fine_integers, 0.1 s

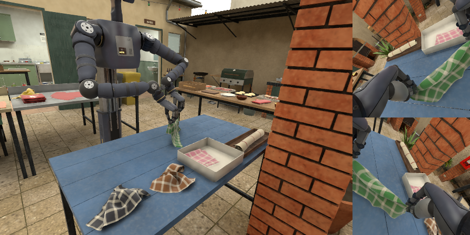R 490 24 172, 1 0 -100, 83 56 1, 0, tips 13 40 125, 22 50 126, 6 49 125, -13 47 121, -27 49 109. L 392 223 170, 0 0 -100, -95 -31 0, 0, tips 18 -41 125, 21 -53 126, 5 -47 125, -12 -47 121, -28 -49 109. Base. Camera 1105 -740 529, -57 75 -32, 79 62 4
48960,2362,17239,14675,27691,56,0,1336,4026,12499,2195,5049,12574,559,4938,12516,-1271,4693,12148,-2721,4919,10911,39166,22323,16991,25454,-18399,-59,0,1762,-4113,12457,2125,-5256,12632,526,-4681,12454,-1227,-4713,12145,-2752,-4948,10950,0,0,0

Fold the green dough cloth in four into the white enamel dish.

47002,1241,15626,14887,27578,18,0,2041,8253,10110,1799,2643,11347,493,3746,11881,-1270,4662,12147,-2755,4950,10910,37466,21483,15539,25390,-18572,-62,0,2067,-8095,10157,1859,-2649,11358,476,-3706,11826,-1227,-4719,12144,-2757,-4942,10950,-12,0,-1
